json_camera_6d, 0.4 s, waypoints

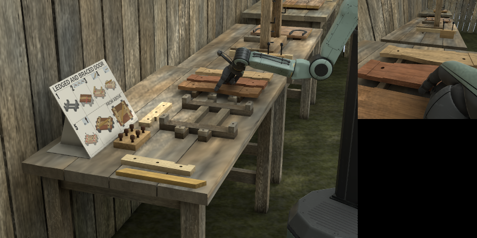R 206 -167 2683, -49 70 52, 42 -33 85, 66, tips 19 -2 149, 19 114 150, 8 52 89, -13 49 80. Base. Camera 870, -1 -93 -36
{"arm": {"position": [0.206, -0.167, 2.683], "rotation": [-0.767, -0.629, 0.130, 0.415, -0.332, 0.847], "gripper": 0.066, "thumb": [0.019, -0.002, 0.149], "index": [0.019, 0.114, 0.150], "middle": [0.008, 0.052, 0.089], "ring": [-0.013, 0.049, 0.080]}, "base": [0.000, 0.000, 0.000]}

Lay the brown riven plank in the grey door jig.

{"arm": {"position": [0.207, -0.158, 2.687], "rotation": [-0.767, -0.629, 0.130, 0.415, -0.331, 0.847], "gripper": 0.058, "thumb": [0.019, 0.005, 0.149], "index": [0.019, 0.108, 0.150], "middle": [0.008, 0.053, 0.089], "ring": [-0.013, 0.049, 0.079]}, "base": [0.000, 0.000, 0.000]}
